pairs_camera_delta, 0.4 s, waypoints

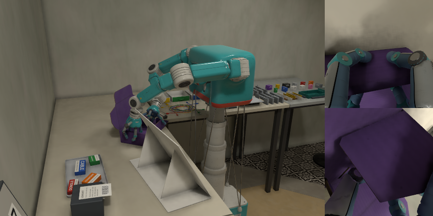R -85 96 1740, -32 78 -54, -22 -61 -76, 0, tips 0 -7 124, 104 0 101, 0 5 123, -93 0 110. L -168 158 1568, -19 89 41, -90 0 -43, 35, tips 0 24 122, 24 0 123, 0 -24 122, -21 0 122. Base. Camera 1538, -1 -94 -34

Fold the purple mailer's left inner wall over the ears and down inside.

R: position x=+0 y=+1 z=-1 rotation rx=+0.1 ry=-0.2 rz=-0.1 thumb thumb_x=+0 thumb_y=+6 thumb_z=-3 index index_x=-5 index_y=+0 index_z=+5 middle middle_x=+0 middle_y=-7 middle_z=-4 ring ring_x=+7 ring_y=+0 ring_z=+4 | L: position x=+0 y=-1 z=+1 rotation rx=+0.1 ry=+0.0 rz=+0.0 grip=-11 thumb thumb_x=+0 thumb_y=-6 thumb_z=-2 index index_x=-7 index_y=+1 index_z=-3 middle middle_x=+0 middle_y=+7 middle_z=-3 ring ring_x=+6 ring_y=+0 ring_z=-3 | base forward=+0 left=+0 turn_left=+0.0
